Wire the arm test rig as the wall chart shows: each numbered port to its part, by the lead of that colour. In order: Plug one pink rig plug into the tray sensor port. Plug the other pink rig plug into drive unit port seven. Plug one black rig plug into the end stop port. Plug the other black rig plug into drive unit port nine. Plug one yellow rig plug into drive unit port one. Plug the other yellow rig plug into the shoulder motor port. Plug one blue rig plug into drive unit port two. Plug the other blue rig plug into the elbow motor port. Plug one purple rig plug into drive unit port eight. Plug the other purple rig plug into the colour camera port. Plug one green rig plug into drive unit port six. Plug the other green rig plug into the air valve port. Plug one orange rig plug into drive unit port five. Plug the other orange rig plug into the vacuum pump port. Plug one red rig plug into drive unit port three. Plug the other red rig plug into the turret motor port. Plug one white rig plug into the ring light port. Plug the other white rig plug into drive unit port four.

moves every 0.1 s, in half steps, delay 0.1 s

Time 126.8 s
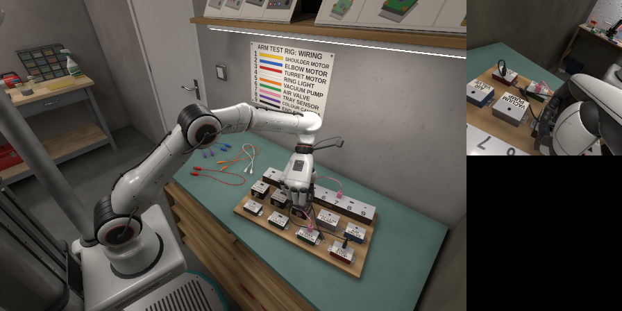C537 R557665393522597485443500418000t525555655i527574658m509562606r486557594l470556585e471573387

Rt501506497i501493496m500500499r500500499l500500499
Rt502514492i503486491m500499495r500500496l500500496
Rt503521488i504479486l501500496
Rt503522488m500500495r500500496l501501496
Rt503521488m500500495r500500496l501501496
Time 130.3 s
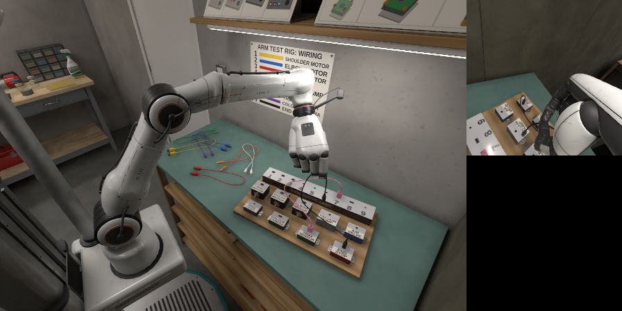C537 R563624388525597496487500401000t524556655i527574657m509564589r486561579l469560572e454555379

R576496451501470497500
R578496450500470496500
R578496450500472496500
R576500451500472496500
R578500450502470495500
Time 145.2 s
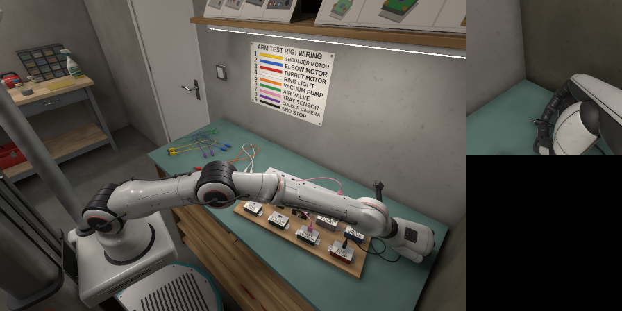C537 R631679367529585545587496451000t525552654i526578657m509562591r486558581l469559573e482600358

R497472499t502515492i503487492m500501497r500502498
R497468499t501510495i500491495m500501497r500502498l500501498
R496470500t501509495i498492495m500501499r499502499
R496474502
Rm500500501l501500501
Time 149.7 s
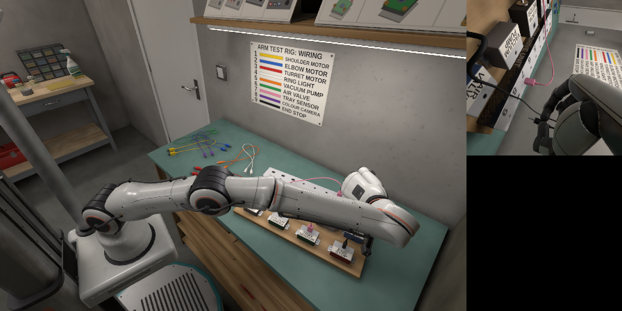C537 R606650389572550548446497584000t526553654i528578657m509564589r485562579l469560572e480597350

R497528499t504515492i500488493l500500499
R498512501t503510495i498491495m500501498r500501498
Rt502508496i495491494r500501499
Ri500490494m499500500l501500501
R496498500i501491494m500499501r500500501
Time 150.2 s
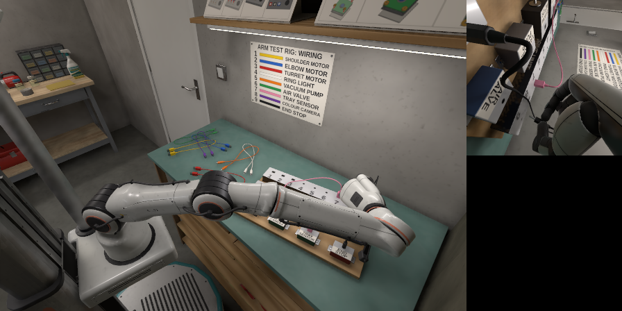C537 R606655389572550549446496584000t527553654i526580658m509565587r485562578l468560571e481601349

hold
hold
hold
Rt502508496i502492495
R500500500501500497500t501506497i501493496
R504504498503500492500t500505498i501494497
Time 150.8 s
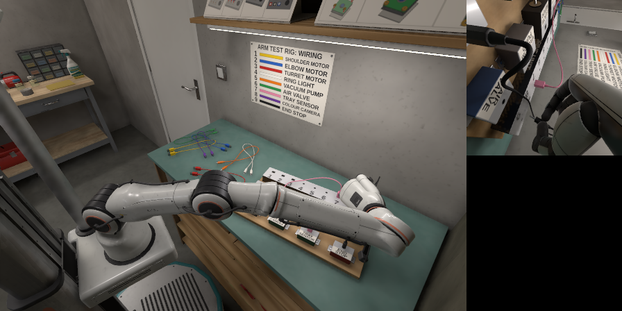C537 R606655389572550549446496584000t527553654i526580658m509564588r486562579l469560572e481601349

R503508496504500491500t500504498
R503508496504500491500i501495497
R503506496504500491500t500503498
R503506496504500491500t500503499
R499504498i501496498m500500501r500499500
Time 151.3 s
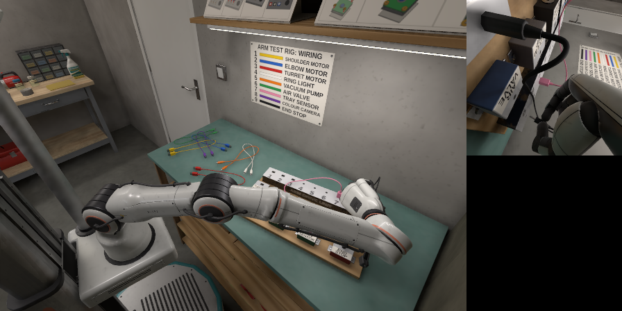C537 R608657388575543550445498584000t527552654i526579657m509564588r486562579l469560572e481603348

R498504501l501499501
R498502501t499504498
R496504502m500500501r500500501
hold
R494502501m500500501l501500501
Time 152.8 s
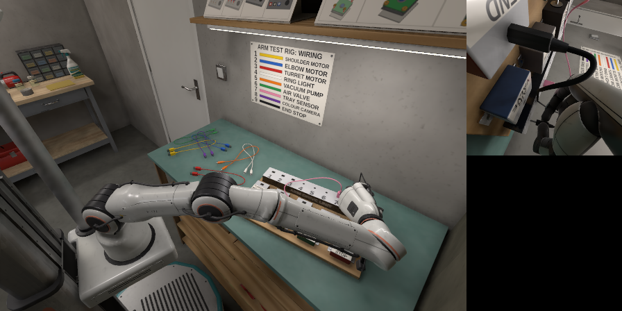C537 R607660388576540551445498584000t525552654i526579657m509564589r486561580l469559572e481601348

R498494501t503515493i503487493m500500502r500500501
R498492501t503520489i504481489m500500501
R498490501t502519490i502483490r499500499
R497488499t502515493i502485492m500500498r499501498l500501499
R496488500t501511495i501490495m500501497r499501497l500501498
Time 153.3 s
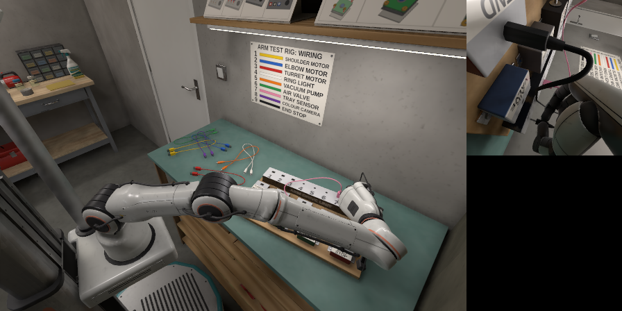C537 R607659388576541551445498584000t526553654i527578657m509564591r486561581l469559573e481601348

R496490502i497488493
Rt502509495i499490494m500500499r500500499
R498496501l501500501
Ri502491495m500499501
Rt502510495
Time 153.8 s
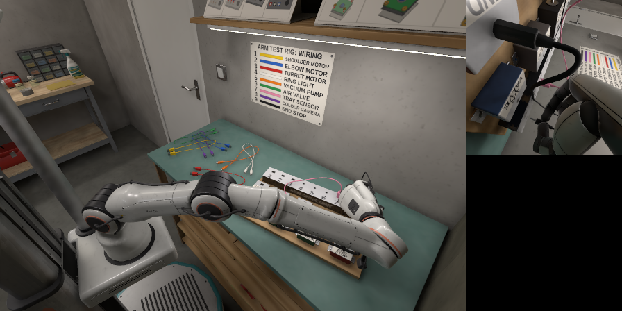C537 R607658388576541551445498584000t525553655i526578657m509564588r485562579l468560571e480600348

hold
R495498503 B500498500
R490498507 B501496500
R488496511 B502493500
R485496515 B502491500
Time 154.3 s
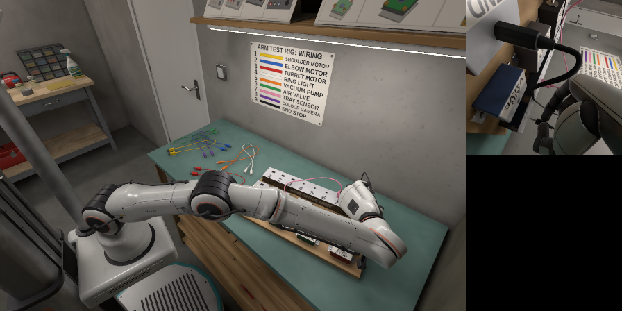C537 R607658388576540551445498584000t525553655i526578657m509564589r485562579l469560572e481599348

R483498515 B502489500
R481496519 B502487500
R480498522 B503486500
R479498520 B503486500
R478498523 B503486500
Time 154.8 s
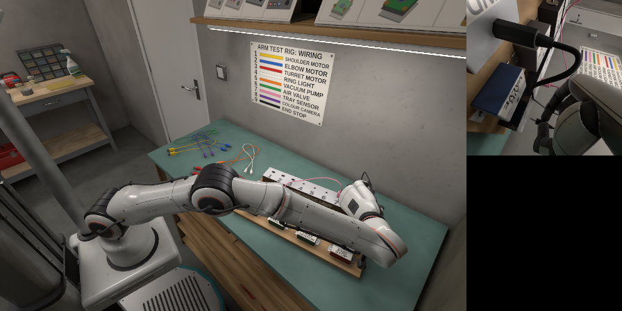C537 R607658388576540551445498584000t525553655i526578657m509564589r485562579l469560572e482592345

R479498520 B502487500
R481496516 B502489500
R484496513 B502491500
R488496511 B502493500
R493498508 B501495500
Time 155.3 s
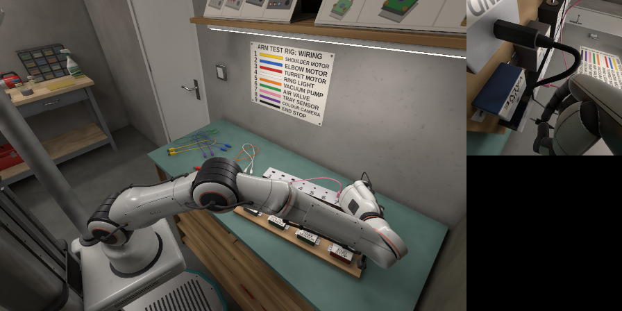C537 R607657388576540551445498584000t525553655i526578657m509564589r485562579l469560572e485586343

hold
hold
hold
hold
hold
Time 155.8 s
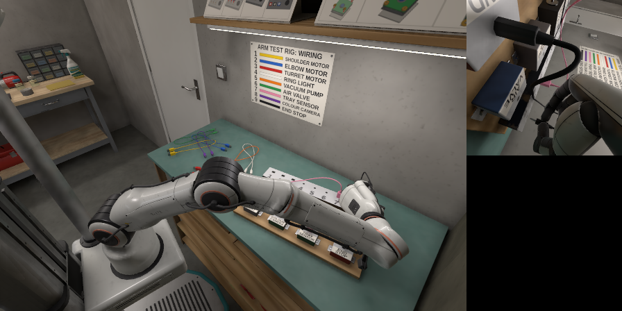C537 R607657388576540551445498583000t525553655i526578657m509564589r485562579l469560572e485585342

R500496500498500501500
R503496501497500504500
R503496501497500506500
R504496500495500507500
R504496500497500506500
R505496502497500506500
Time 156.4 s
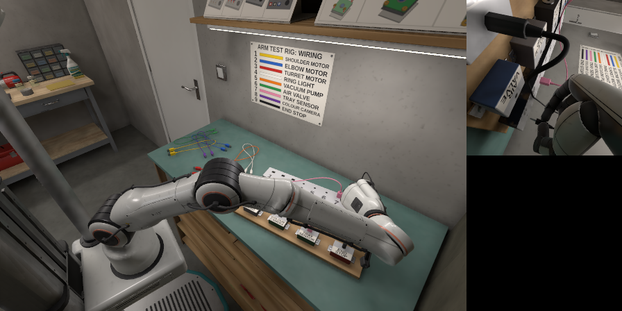C537 R608657388574545550445498584000t525553655i526578657m509564589r485562579l469560572e486586343

R505496502497500506500
R504494500496500505500
R502496499496500505500
R500498500
R498500501
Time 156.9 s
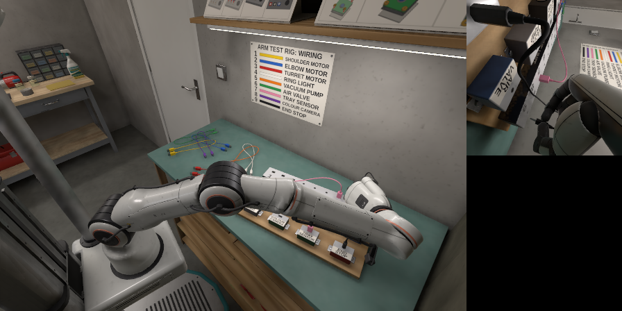C537 R610657388571551548445498583000t525553655i526578657m509564589r485562579l469560572e487589343

R498502501
hold
R496500500
R496500500
R497502499
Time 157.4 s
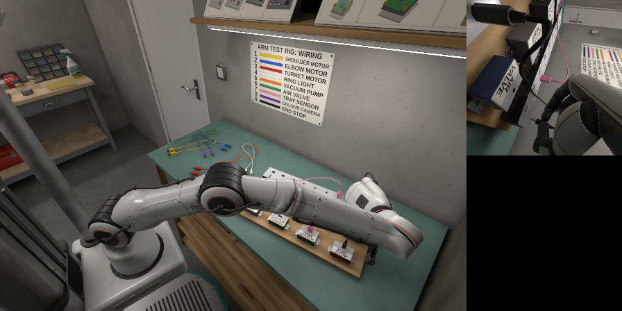C537 R610658388571551548445498584000t525553655i526578657m509564589r485562579l469560572e488589343

R498502501
R498502501
R496500502
R492498502
R488496504
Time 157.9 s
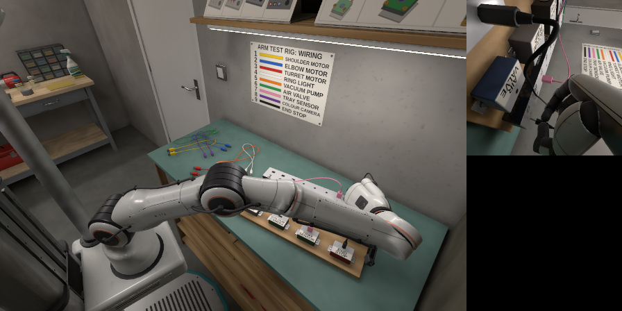C537 R610659388571551548445498584000t525553655i526578657m509564589r485562579l469560572e488590343

R488496504
R490498503
R490498503
R488496504
R488498504
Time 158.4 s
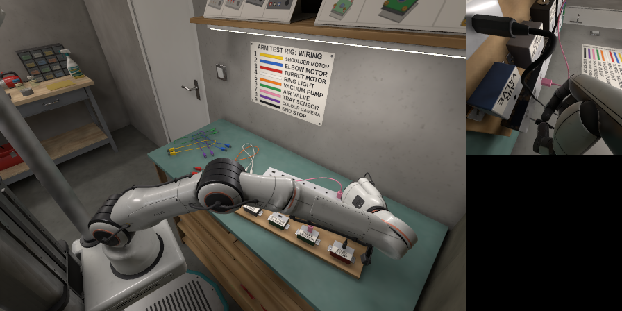C537 R608659389571551548445498584000t525553655i526578657m509564589r485562579l469560572e486587344

R488498504
R487498505
R487496505
R488496504
hold
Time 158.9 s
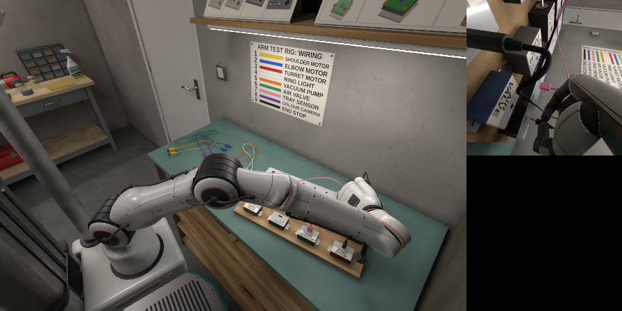C537 R605659390571551548445498584000t525553655i526578657m509564589r485562579l469560572e485584344

R502498499
R507498496
R507498496
R507498496
R507496496
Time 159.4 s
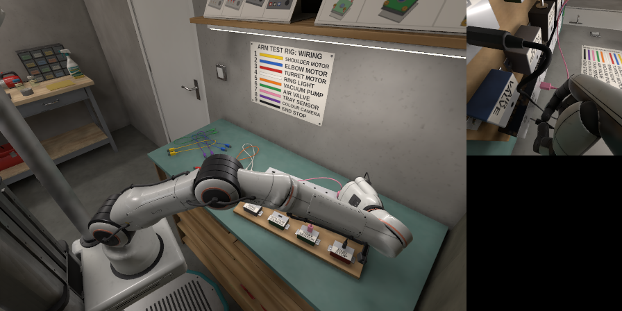C537 R606659389571551548445498583000t525553655i526578657m509564589r485562579l469560572e485585344

R505496497
hold
hold
Rt503511495i501491496
Rt503509496i501493497
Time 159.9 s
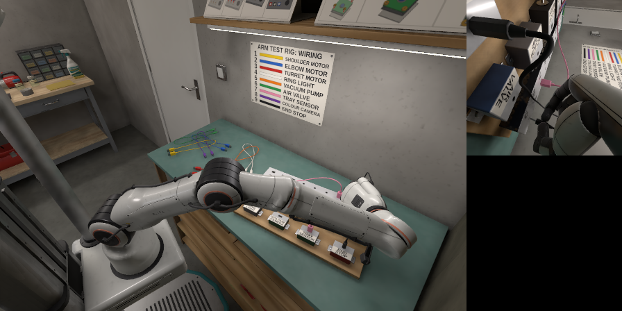C537 R608659389571551548445498583000t525553655i526578657m509564589r485562579l469560572e486587344

R497498499501502497500t503507496i501494497
Ri501495497
R497500499t502506497i501496498
R497502499t501506497
R497504499t501505497
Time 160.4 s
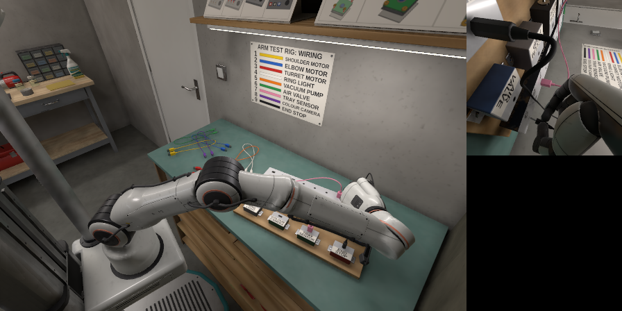C537 R608659388572550548446498584000t526552655i526579657m509564589r485562579l469560572e486586344

R496504502
R496504500m500500501r500500501l501499501
Ri500496498
R495500498
R493500499
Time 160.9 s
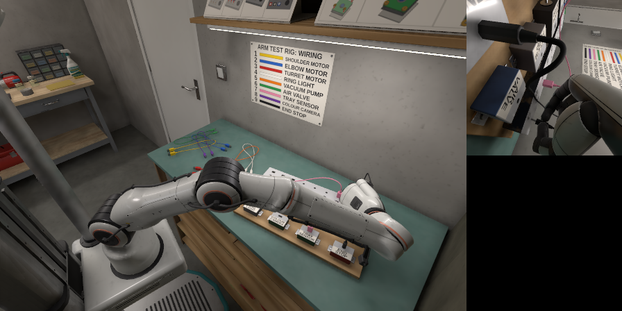C537 R607660388572550548446498584000t526552654i526579657m509564589r486561580l469559572e486586343

R493500499i501497499m500500501r500499500
hold
R496500500i501495498
Rt501506497i501494497m500500499r500501499
Rt501507497i501493497
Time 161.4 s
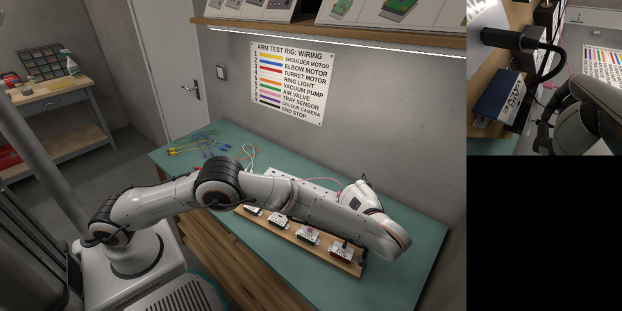C537 R606661388572550548446498584000t526553654i526579658m509564590r486560580l469559573e486585343

Rt501508496i501492496
Rt501509496
R498500501t502514493i503486492m500500501r500499500
R500500500t503521489i504480488
R500502500
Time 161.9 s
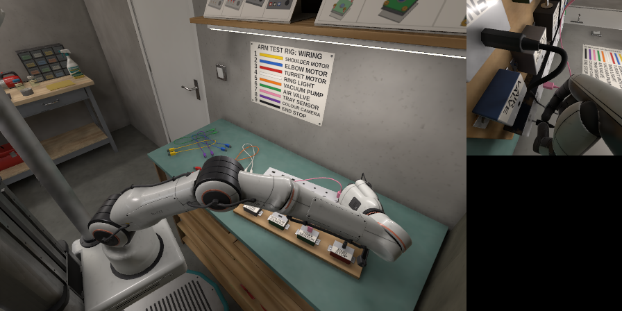C537 R606661388572550548446498584000t525553654i526579658m509564590r486561580l469559573e486585343

R499504498t503521488i504479487m500500499r499501499
R501506497t503521488
R502506499
R500508500
R497506499500500500500
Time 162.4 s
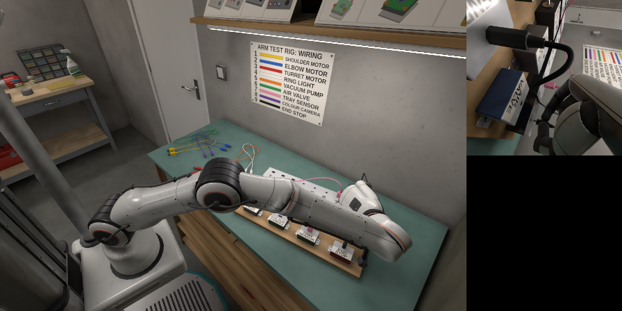C537 R607662388572550548446498584000t525553654i526579658m509564589r485561580l469559573e486587343

R496506497
R500508496
R501510497
R500512500
R498514501
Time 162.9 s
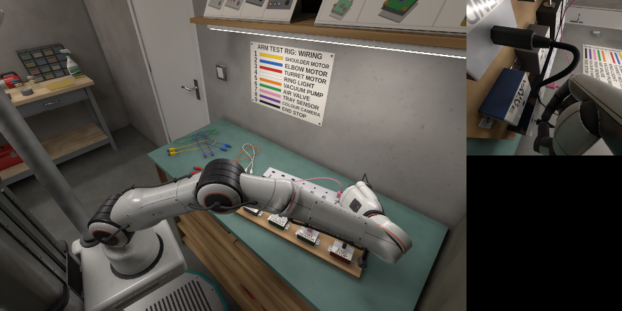C537 R607662388572550548446497584000t525554654i526579658m509564589r485561580l469559573e486587343

R497516499
R496516497
R497518495
R500516496
R502514499
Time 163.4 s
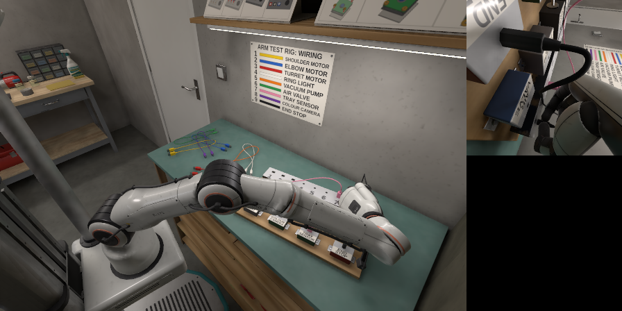C537 R607664388572550548446497584000t524554654i526579658m509564589r485561580l469559573e487588343

hold
hold
R498504501t503515493i503484491
R495494503t501504498i501495498
R495492503t500499500i500501500
Rt500499500i500502500
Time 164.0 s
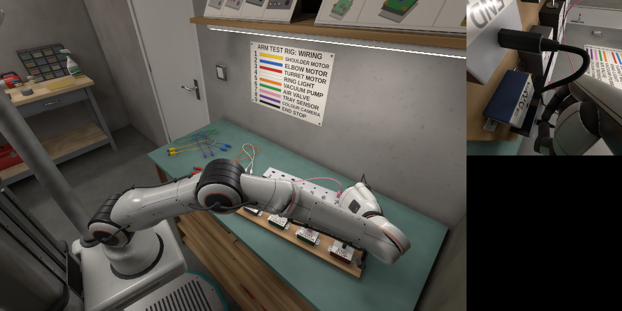C537 R607664388572551548446498584000t524553655i526579658m509564589r485561580l469559573e486587343

Rt500498499i500503500
R495492498t500497499i500503500
R485484492t500494500i499507500m500499503r500499502l500499502
R477470485t500493500i499508499m500499508r501497505
R474448484t500495501m500499508r501495507l501497507
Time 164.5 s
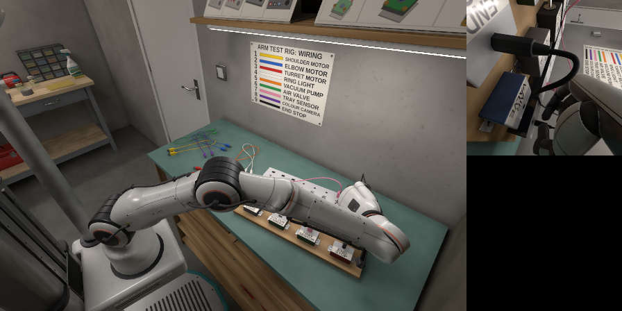C537 R605662388572550548446498584003t524549654i526583658m509563590r485561580l469559573e485585343

R476430488497498499500m499500509r500498508l501499505
R483420493490492494500m499500508r500499506l501499503
R492422497481486490500m500500507r500501505l501500502
R496448500468478483500i500499500m500500503r500500503l500500502
R496476502458472475500m500500502r500500503l500500504
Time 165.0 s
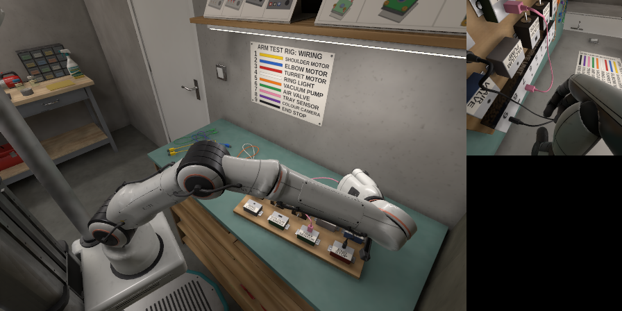C537 R601644384572550548442507581010t524544655i525590657m509562603r486557591l469556579e478574343

R499490503454468472500
R499490503452466473500
R498492501454466477500l501499502
R498492501454464477500
R499492503452464477500
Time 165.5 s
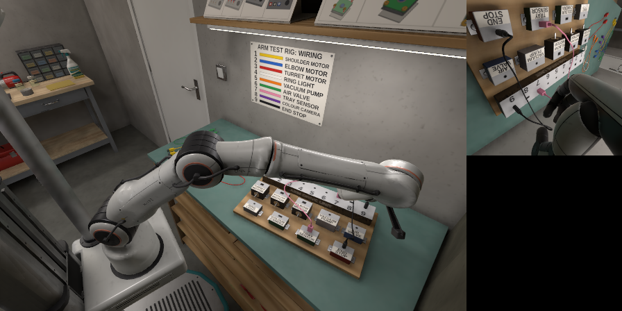C537 R601641384570552548429551548010t524544655i525589657m509562605r486557594l469556584e477571349

R499492503451464480500
R499490503451464480500
R501490502452464482500
R499490503451464485500
R500492504452462486500
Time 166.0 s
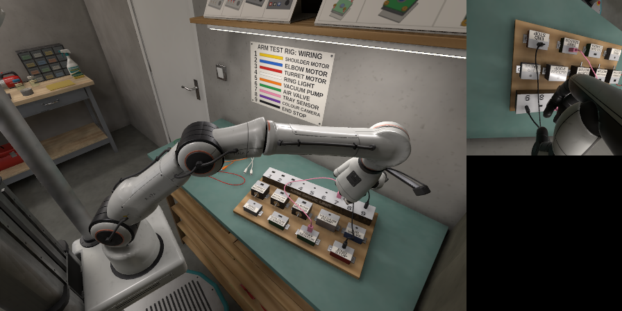C537 R601639384564560548434575494010t524544655i525589657m509562605r486557594l470555585e476570356

R502490504451462487500
R502492504452462489500
R503490505450462490500
R502490504449462493500
R500490504450462495500
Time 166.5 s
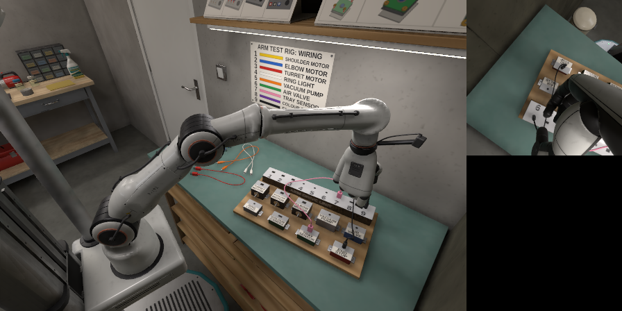C537 R601637384554573541456566439010t524544655i525589657m509562605r486557594l470555585e475569365

R501492506449464497500
R502494508450466499500
R502494508452466498500
R500494504457470500500
R500494504462474501500
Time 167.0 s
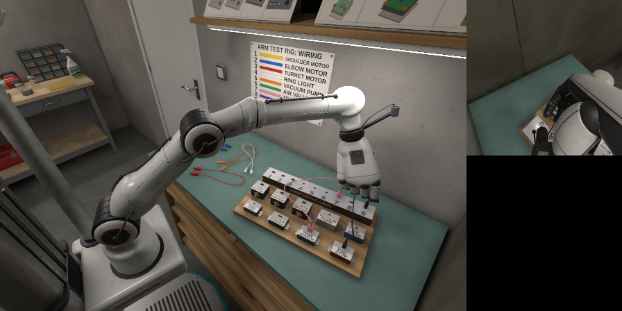C537 R601636385545587521486530406010t524544655i525589657m509562605r486557594l470555585e473570374

R500498504470480502500
R500498504476484501500
R499496503482490500500
R498496501487494500500
R498498501493496499500
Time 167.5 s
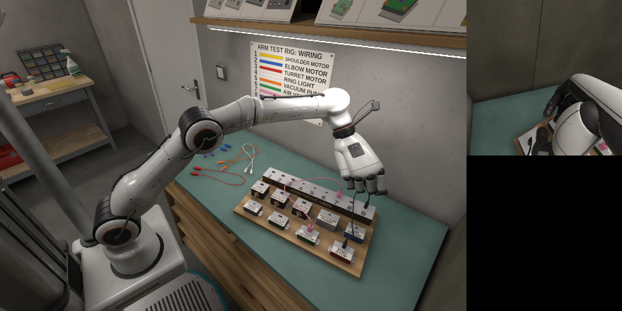C537 R602635385540591505505503400010t524544655i525589657m509562605r486557594l470555585e473571378

hold
hold
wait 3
R498500496
hold
hold
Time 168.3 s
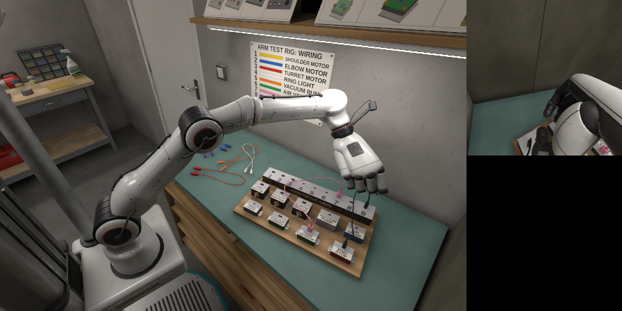C537 R602635385541591503506500400010t524544655i525589657m509562605r486557594l470555585e472571379

hold
R484494508500494504500t500501500i500499500
R467488519501488511500
R453480531503480514500
R443480538506476520500
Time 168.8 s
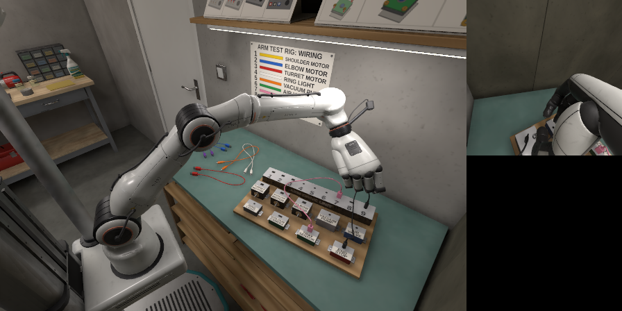C537 R598634387537593505511501401009t524545655i525589657m509562605r486557594l470555585e470568379

R429476546508470523500
R419474556508462525500
R409470563508458525500
R405472565508456525500
R405476565510452524500
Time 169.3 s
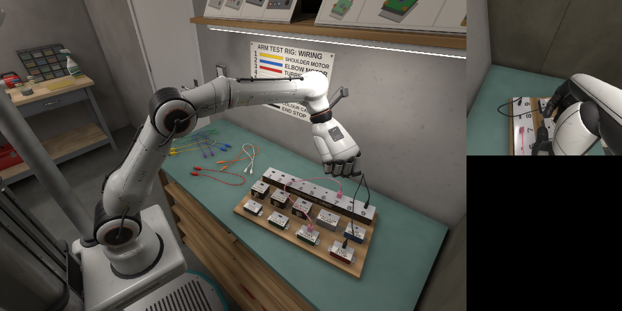C537 R577629402513597518540511409009t524545655i525589657m509562605r486557594l470555585e456555376

R402482567510450524500
R403490569510450524500
R402496571512450523500
R401498570511450521500
R401498570512448519500
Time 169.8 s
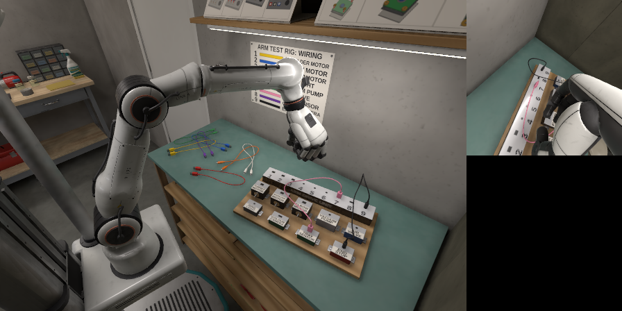C537 R549625421482595525572530437009t524545655i525589657m509562605r486557594l470555585e442547373

R404498570513446516500
R402498571513446516500
R398498573515446515500
R400500572515446512500
R400500572517444511500
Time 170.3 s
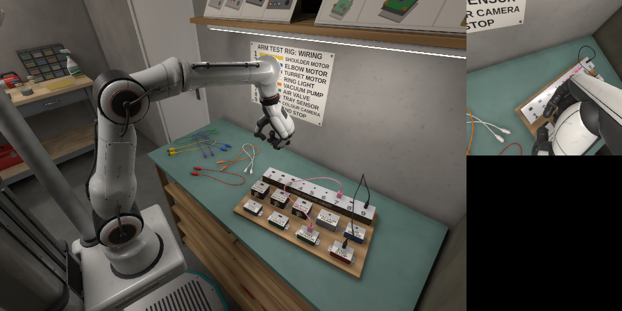C537 R520625441457589518587546483009t524545655i525589657m509562605r486557594l470555585e433543372

R400500572517444511500
R398498573518446509500
R398498573519446506500
R398498573521444505500
R398498573521446505500
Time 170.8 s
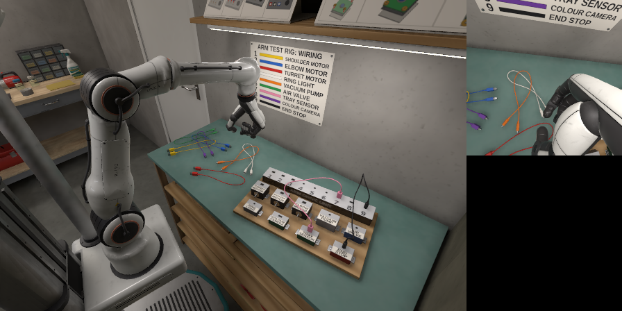C537 R492625460445583502578551536009t524545655i525589657m509562605r486557594l470555585e427542372

R396498574522446504500
R396498572523446506500
R396500572525448505500
R397502571526450502500
R398516569524450503500
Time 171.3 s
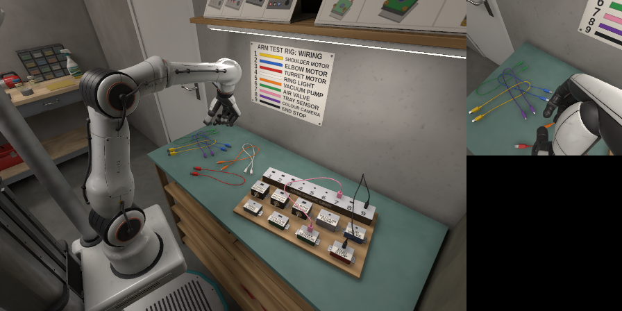C537 R463626480445582488545542579009t524545655i525589657m509562605r486557594l470555585e425542378

R402536567523452506500
R409558563521456510500
R418570559519460510500
R419578558521462510500
R420578555522466509500
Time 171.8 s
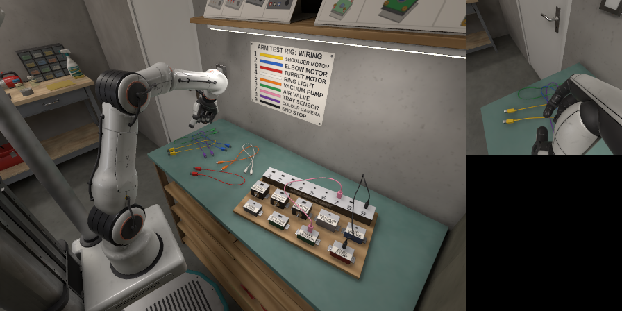C537 R437637498449583478502527596009t524545655i525589657m509562605r486557594l470555585e427548391

R419578553522468509500
R425574550522470507500
R434568543521476505500
R448562534518484504500
R465558520513490504500
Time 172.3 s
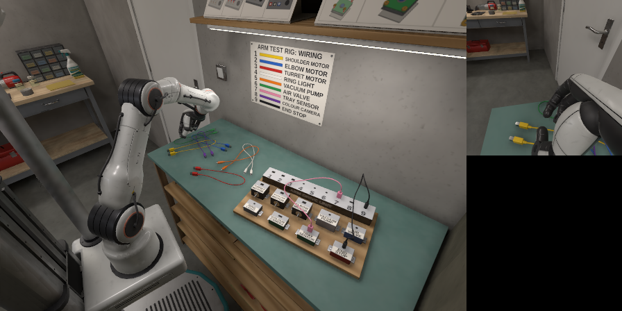C537 R416658512451584477469509595009t524545655i525589657m509562605r486557594l470555585e429559409

R482554509508496503500
R495542503
R497530499
R499514498
hold
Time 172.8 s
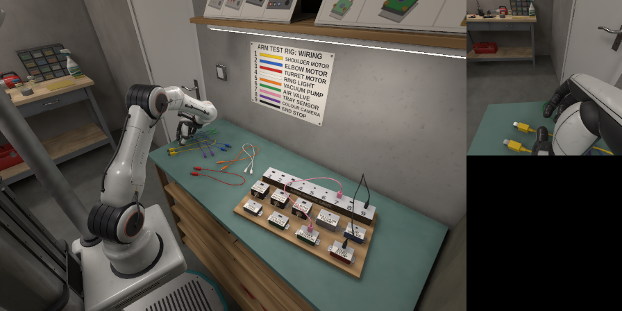C537 R411671516451585479464502593009t524545655i525589657m509562605r486557594l470555585e429565415

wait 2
R499498498
R498500496t500502500i500497500
R496516493500498500500t500503498i500496498r500500499l500500499
R492532488t500501500i500498500r499500500l501500500
R492534488501498502500t501503498i501496498m500500499r500500499l500500499
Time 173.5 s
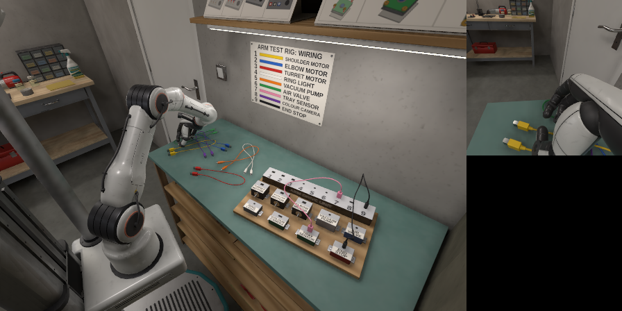C537 R411673515451585479464502593006t524547655i525587657m509562605r486557594l470555584e429566416

R494524489t501506498i501493497m500500496r500500496l500501497
R494514492t500500501i499500500m500500501r500500501l500500501
R489510492i499503502r500500502
R485504492i499504502
R482500491
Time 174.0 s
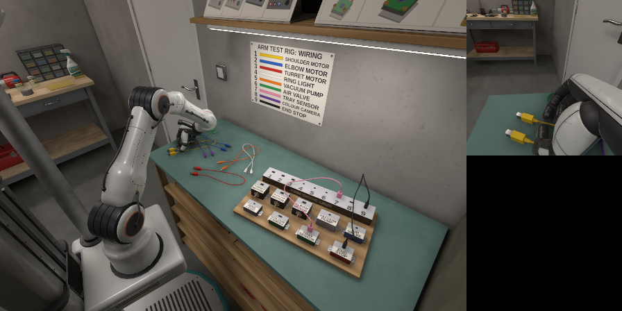C537 R409680513451585479463502593003t525549654i525585656m509561605r486557593l470555584e430568417

R479498490t500499500
R478500489
R477500487
R478500489t500499500
R485500492
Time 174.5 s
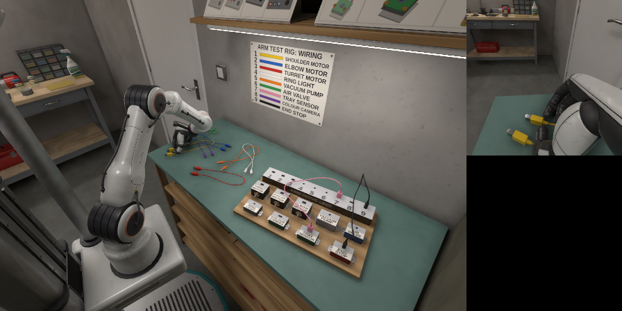C537 R403680511451585479463501593005t524547654i525586657m509562605r486557594l470555585e427566416

hold
hold
hold
R499498498t500505500i501495500
hold
